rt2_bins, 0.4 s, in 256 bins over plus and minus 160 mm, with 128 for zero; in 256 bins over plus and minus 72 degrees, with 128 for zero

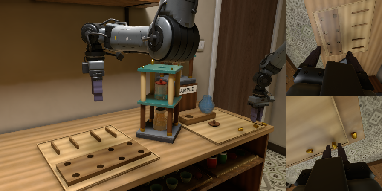R 269 -480 856, 0 0 -100, -23 -97 0, 24. L 386 333 1073, 0 0 -100, 96 -28 0, 85. Base. Camera -375 615 1292, 82 -51 -27, -53 -85 1

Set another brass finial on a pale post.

0 128 129 106 128 128 128 190 128 128 128 128 128 128 25 128 128 128
